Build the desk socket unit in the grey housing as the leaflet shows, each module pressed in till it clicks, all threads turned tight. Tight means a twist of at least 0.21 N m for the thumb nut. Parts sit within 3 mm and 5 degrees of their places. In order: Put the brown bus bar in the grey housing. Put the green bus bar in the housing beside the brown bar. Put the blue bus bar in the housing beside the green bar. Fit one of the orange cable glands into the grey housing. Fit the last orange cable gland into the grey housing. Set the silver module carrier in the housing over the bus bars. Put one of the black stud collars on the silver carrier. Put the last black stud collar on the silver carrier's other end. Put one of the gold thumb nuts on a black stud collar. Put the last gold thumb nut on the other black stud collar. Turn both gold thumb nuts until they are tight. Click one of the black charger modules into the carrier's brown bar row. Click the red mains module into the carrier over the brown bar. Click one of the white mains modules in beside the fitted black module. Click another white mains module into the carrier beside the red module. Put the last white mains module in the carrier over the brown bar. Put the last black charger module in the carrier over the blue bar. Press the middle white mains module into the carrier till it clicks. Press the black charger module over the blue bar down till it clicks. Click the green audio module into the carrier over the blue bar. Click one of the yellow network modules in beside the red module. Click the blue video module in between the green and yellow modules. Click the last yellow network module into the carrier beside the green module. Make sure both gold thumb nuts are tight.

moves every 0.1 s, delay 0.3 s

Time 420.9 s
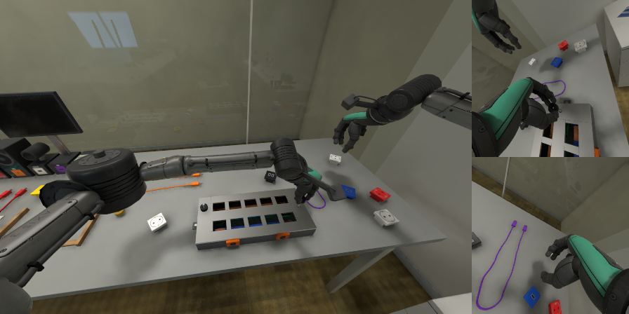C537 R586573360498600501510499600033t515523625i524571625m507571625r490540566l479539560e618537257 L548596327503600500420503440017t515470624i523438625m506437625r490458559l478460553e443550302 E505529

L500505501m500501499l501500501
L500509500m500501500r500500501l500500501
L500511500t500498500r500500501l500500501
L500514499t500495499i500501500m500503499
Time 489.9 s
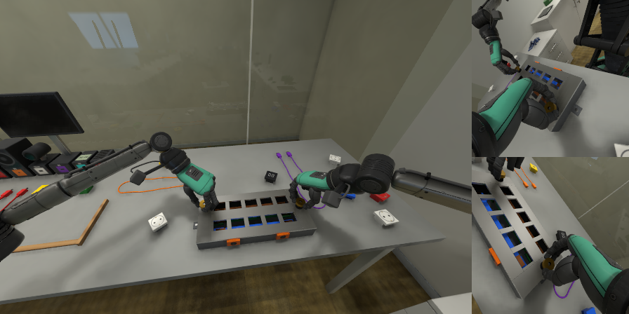C537 R548602326499600500444500583020t515530624i525563625m506567626r489543556l478542551e623544247 L473602325500600500409500540015t517468623i524442624m511434625r490457556l478458551e395561278 E505529

Lt496475488i498510496m499517493
L504499506t494480491i498508497m500514495
L504499506501500500500t493485494i499506498m499512496
Lt492488495i499505498m499510496
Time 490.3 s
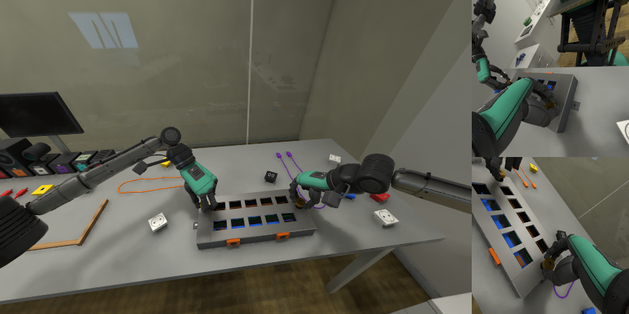C537 R548602326499600500444500583020t515530624i525563625m506567626r489543556l478542551e623544247 L473602325501600499421501561009t525462622i523441624m506435625r490457556l478458551e400562283 E505529

Lt494492498i499503499m499507498
L504499506t498497499i500501499m501502499
L504498506t500499500i499500500m501500500
Lt499500500i500499500m500499500
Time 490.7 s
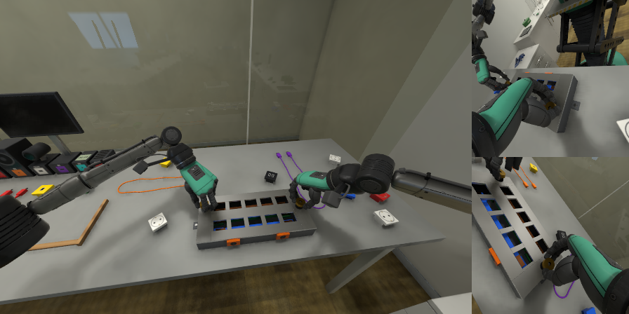C537 R548602326499600500444500583020t515530624i525563625m506567626r489543556l478542551e623544247 L473602325500600500421500562011t525463622i523440624m506434625r490457556l478458551e401562283 E505529

Lt498501500i499500500m500499500
Lt497502500i500500499m500498500
Lt494508500i499496499m500494499r500501502l500501501
Lt489511501i500494500m500494500r500502503l500502504
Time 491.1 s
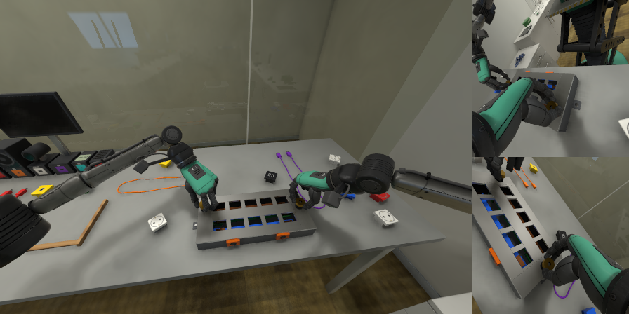C537 R548602326499600500444500583020t515530624i525563625m506566626r489543556l478542551e623544247 L473602326500600500421500561015t529465623i524436625m507433625r490457556l478458551e401561283 E505529

L502499502500498500500t487512501i499493501m500497500r500503505l501503504
L501500501500490500500t487508501i500495501m500501500r500501506l501501505
L500501500500479499500t495502501i500499501
L500501499500466499500t500499500r500500504l500500502
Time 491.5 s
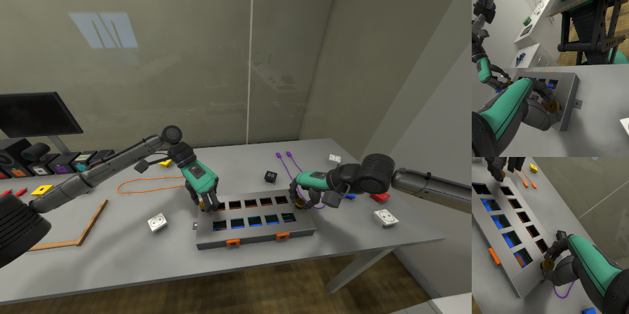C537 R548602326499600500444500583020t515530624i525563625m506566626r489543556l478542551e623544247 L473602326500600500421500561030t521474623i523431625m507427625r490459558l478460553e401561283 E505529

L500500499500458500500i500502500r500500502l500500502e471492474
L500499499499454500500r500500502
L500499500500455499500t500497500i500505499m500503500l501500502
L501499500500462499500t500492500i500506500m500505500
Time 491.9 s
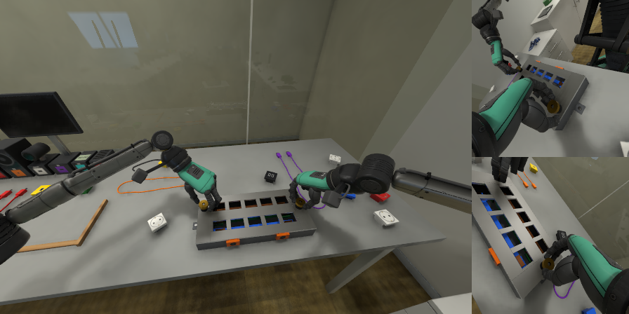C537 R548602326499600500444500583020t516530624i525563625m506566626r489543556l478542551e623544247 L473602326500600500405500530035t514478624i523428626m507428625r490460564l478461557e396561278 E505529

L501499499500473499500t500494500
L501500500500486499500i500504500m500505500
Lt501502500i500501500m500505500
Lt502487497i499507498m499505498
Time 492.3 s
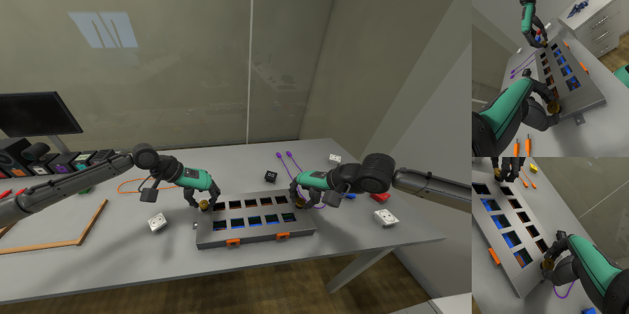C537 R548602326499600500444500583020t516530624i525563626m506566626r489543556l478542551e623544247 L473602326500600500404500473026t515474624i523433625m507432625r490459566l479461559e386557269 E505529

L500500500500505500500t505463484i498518493m499515492r500500497l500500498
L500500500500524501500t508448470i496527488m498522487
L500500500500541501500t506456477i497523490m499518491r500500497l501500497
L501500499500541500500t505454474i493525489m497520490r500500497
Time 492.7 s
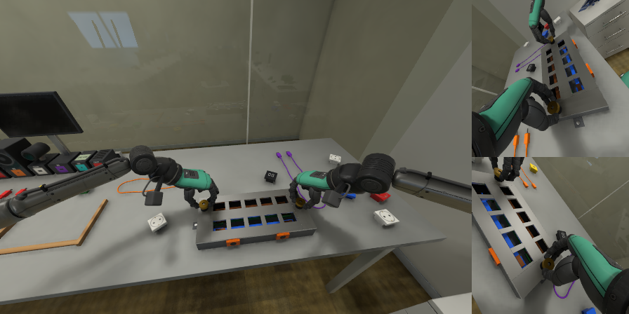C537 R548602326499600500444500583020t516530624i525563625m506566626r489543556l478542551e623544247 L473602326501600501406501466022t515473624i523436625m506437624r490459566l479461559e385556267 E505529

R502500501 L502499497500529500500t502454473l501499498
L501499499500515500500t500455474i495526489m500518491r500500497l500500498
Lt498457476i503529488m502515492l500500498
Lt496458476i505529488r500499497l500500498
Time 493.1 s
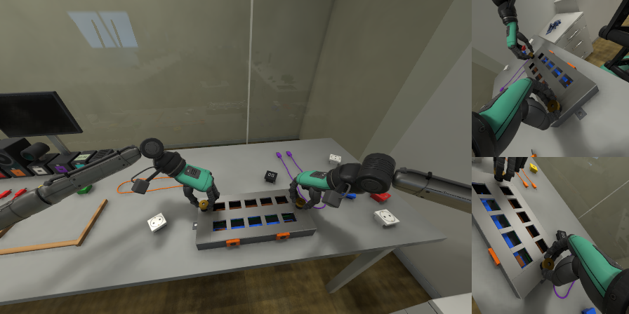C537 R548602325499600499444500583020t516529624i525563625m506566626r489543556l478542551e623544246 L473602326501600501401501512018t521470623i521434625m504439623r490459562l479461556e390559273 E505529

Lt494458477l500499498
L501499497500503500500t493459478i504528488m501514493r500499497l500499498
L501500497500513500500t491461479i502527489m500512494e507499508
L501500497500523501500t490462481r500499498l500499499
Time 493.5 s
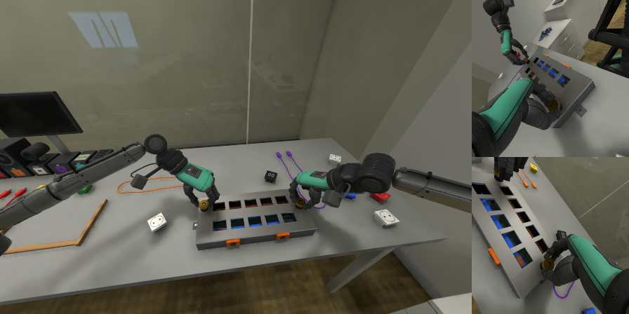C537 R548602326499600499444500583020t516529624i525563625m506566626r489543556l478542551e623544246 L473602327501600501402501519017t523469623i517434625m505440623r490459559l479460553e392560275 E505529

L501500497500526501500t489462481i502526490m500511495l500499499
L501499498500522500500t488466484i494518494m501511495r499499499
L501499499499514500500t486471487i493513496m502508496r499499499
Lt485475490i496513496m502506497
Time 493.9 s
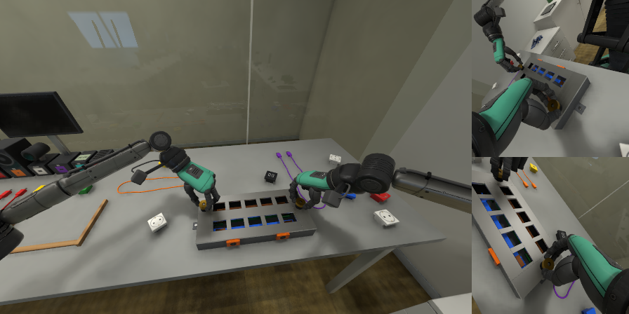C537 R548602326499600499444500583020t516529624i525563625m506566626r489543556l478542551e623544247 L473602327501600501407500538016t522469623i529437625m504440623r490458556l478459551e394560278 E505529

L501500498t486478491i497513496m502505498
Lt486479492i497515495
R502500501500503499500 L500500497500504501500t500486495m502503498
R502500500500512499500 L498500497500513501500t514488498i496515496m501506498
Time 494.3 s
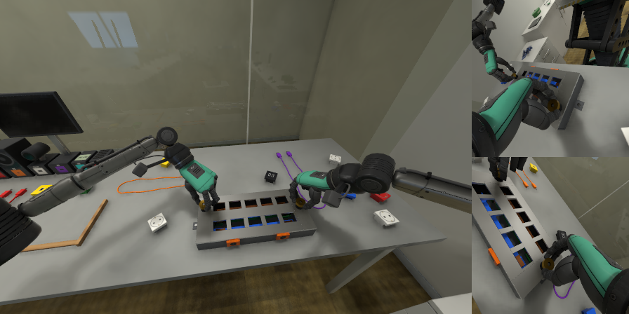C537 R548602326499600499444500583020t516529624i525563625m506566626r489543556l478542551e623544246 L473602327501600500414501551017t514469623i526434626m504439624r490457556l478458551e399561281 E505529

R502500500500522499500e499499503 L498500497500523501500t514490499i496514497m501505499
R502501500500526500500 L497500497500525501500
R502500501500523500500 L496500497500522501500t511492498i497512497m500502499
R502500501500514500500 L496501498500513501500t509495499i498509497m500499500
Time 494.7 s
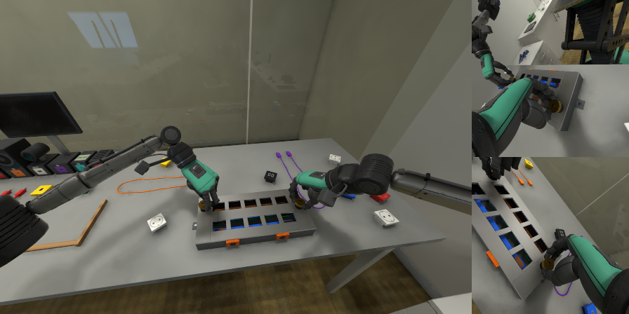C537 R548602326499600499452500588020t516529624i525563626m506566626r489543556l478542551e622544247 L474602327501600501420501560007t504461620i526436626m506442623r490457556l478458551e400561282 E505529

Lt508497500i499508498m500497501
R502500501500503499500 Lt507498500i499507498m500497501
L496502498499501501500t507500501i500506499r500500501l501500501
Lt507500501r500501502l501501502
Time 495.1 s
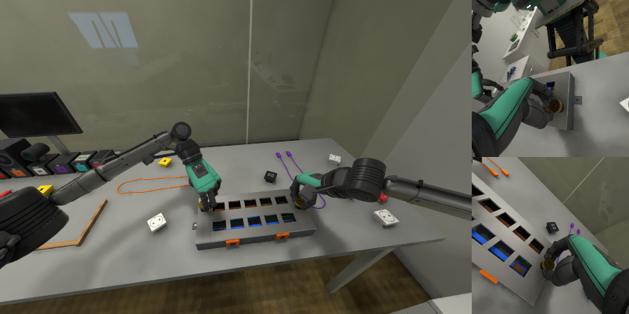C537 R547602326498600499475501597020t514529624i525563626m506566626r489543556l478542551e621544249 L474601327502600501437500578011t506465622i524435626m506442624r490457556l478458551e406561287 E505529

L496501499t507500501m500499501r500501503l501501503
R502500501500503499500 Lt507500501i499505499r500501504l500501503
R502500501500513499500 Lm500499500l500501503
R502500501500523500500 Lr500501503
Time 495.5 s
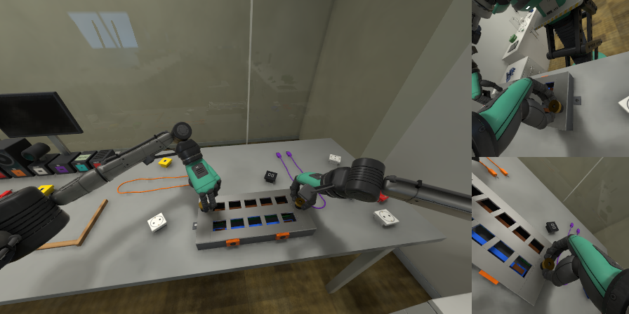C537 R548602326499600499475501597020t514529624i525563625m506566626r489543556l478542551e621544249 L474602327502600500438501578017t507468623i525434627m506439625r490458557l479459552e406561287 E505529

R502500501500526500500 Ll501501502
R502500500500523499500t511523492m499486494 Lt505498500r500501502
R500500500500514499500t511523492m499490496 Lr500500502
R499500500 Ll500500501
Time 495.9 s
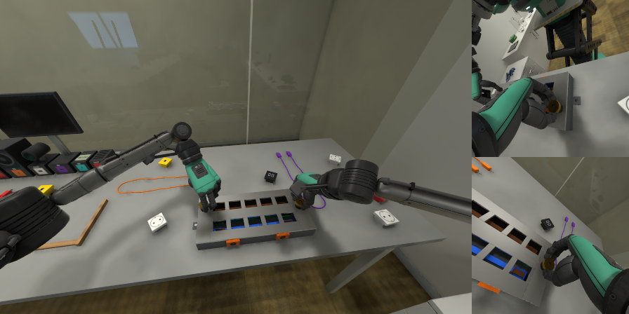C537 R548602326499600499494501600021t513529624i525564626m506565625r489543556l478542551e620545251 L474601326501600500438501579020t509471624i524434627m506438625r490459561l478460556e406561287 E505529

R499500500500502500500
Rt512525491i497486495m500489495
hold
Rt510519494i498489497m500492497 Lt503498500i500504499
